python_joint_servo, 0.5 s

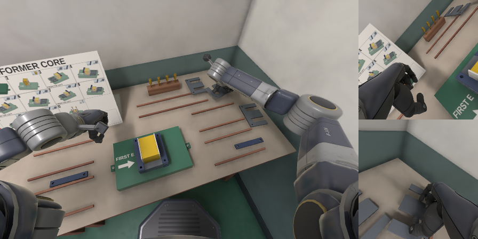R joints 23 73 -88 60 35 -78 107, 673 -212 41, 19 11 -98, 52 -86 0, 24, tips 17 20 107, 17 72 109, 6 45 63, -10 42 56, -22 42 51. L joints 89 86 -101 132 50 -60 54, 383 271 113, 0 0 -100, -100 0 0, 16, tips 17 -25 106, 17 -69 108, 7 -44 74, -10 -40 66, -22 -39 60. Torso joints 521. Base. Head 0 55. Camera 106 0 591, 57 0 -82, 0 -100 0
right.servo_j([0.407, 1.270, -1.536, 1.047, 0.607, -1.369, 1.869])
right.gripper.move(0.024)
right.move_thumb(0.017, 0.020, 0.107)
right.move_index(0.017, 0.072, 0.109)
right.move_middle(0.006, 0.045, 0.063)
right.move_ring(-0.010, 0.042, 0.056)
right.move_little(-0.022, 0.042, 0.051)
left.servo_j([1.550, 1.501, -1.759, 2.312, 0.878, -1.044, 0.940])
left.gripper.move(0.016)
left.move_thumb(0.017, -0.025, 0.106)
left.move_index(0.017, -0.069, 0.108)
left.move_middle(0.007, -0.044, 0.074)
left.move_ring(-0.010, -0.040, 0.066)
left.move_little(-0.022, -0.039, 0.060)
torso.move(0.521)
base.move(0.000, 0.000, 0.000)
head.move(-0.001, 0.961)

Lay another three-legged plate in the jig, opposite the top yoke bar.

right.servo_j([0.591, 1.254, -1.632, 1.551, 0.585, -1.380, 1.792])
right.gripper.move(0.009)
right.move_thumb(0.017, 0.034, 0.102)
right.move_index(0.020, 0.056, 0.102)
right.move_middle(0.007, 0.045, 0.063)
right.move_ring(-0.011, 0.043, 0.056)
right.move_little(-0.021, 0.041, 0.052)
left.servo_j([1.549, 1.499, -1.762, 2.311, 0.874, -1.044, 0.941])
left.gripper.move(0.017)
left.move_ring(-0.010, -0.040, 0.065)
left.move_little(-0.021, -0.039, 0.059)
